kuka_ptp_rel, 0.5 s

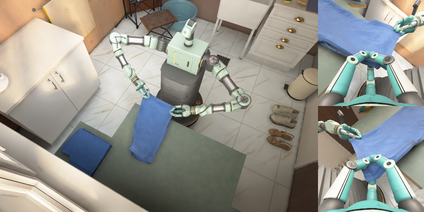R joints 118 59 -143 126 -120 -16 -3, 451 -117 888, 33 88 -33, 40 -45 -80, 0, tips 0 -5 147, 8 -1 147, -6 9 148. L joints 83 62 -101 122 -57 10 -85, 472 96 866, 34 -88 -32, -40 -45 80, 1, tips 0 2 147, 4 -6 148, -13 -9 146. Torso joints 216. Base. Camera 1133 342 2183, -43 -23 -87, -47 88 0

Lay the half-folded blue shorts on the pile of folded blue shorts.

R: PTP_REL {A1 11.46, A2 -3.16, A3 -2.23, A4 -2.25, A5 -19.27, A6 -2.55, A7 46.93}
R: GRIP(46.8)
L: PTP_REL {A1 12.98, A2 -0.07, A3 -4.64, A4 -0.41, A5 5.63, A6 6.58, A7 16.42}
L: GRIP(41.4)
SET_torso({t1 1.6})
